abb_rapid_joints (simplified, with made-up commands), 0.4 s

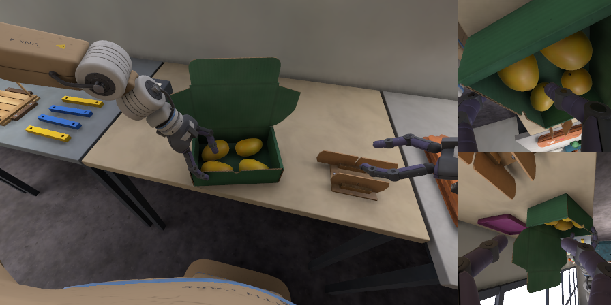R joints -43 116 25 120 -10 15 -6, 421 -234 175, 37 69 -62, -88 47 0, 63, tips 0 -40 146, 0 40 147. L joints 105 40 -119 113 -36 2 -26, 406 136 79, 16 -49 -86, 97 -8 22, 63, tips 0 20 146, 0 -60 148. Torso joints 444. Base. Head 13 52. Camera 98 16 525, 59 14 -79, 22 -97 0
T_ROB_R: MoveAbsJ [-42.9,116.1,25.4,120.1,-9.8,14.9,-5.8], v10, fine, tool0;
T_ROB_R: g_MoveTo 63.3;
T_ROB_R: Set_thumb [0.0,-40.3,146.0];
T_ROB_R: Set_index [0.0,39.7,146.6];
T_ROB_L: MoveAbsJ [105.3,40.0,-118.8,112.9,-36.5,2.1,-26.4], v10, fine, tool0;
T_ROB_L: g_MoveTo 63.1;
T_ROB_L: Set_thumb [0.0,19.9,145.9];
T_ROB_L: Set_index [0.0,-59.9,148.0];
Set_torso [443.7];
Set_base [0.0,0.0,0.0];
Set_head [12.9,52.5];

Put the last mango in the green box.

T_ROB_R: g_MoveTo 64.0;
T_ROB_R: Set_thumb [0.0,-40.5,146.0];
T_ROB_R: Set_index [0.0,40.4,146.2];
T_ROB_L: MoveAbsJ [104.5,37.8,-119.0,102.5,-36.1,11.0,-34.7], v150, fine, tool0;
T_ROB_L: g_MoveTo 48.4;
T_ROB_L: Set_thumb [0.0,19.3,145.8];
T_ROB_L: Set_index [0.0,-54.5,148.7];
Set_base [0.0,-0.1,0.0];
